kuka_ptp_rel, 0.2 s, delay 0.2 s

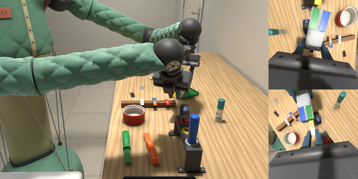R joints 72 1 -74 67 -85 76 -56, 809 314 150, -25 50 -83, 90 44 0, 14. L joints 33 57 -26 107 -106 95 -33, 734 440 135, 11 -23 -97, -90 -44 0, 49. Torso joints 699. Camera 1261 -233 497, -70 57 -42, 63 78 0

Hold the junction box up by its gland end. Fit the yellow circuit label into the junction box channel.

R: GRIP(8.7)
L: GRIP(39.4)
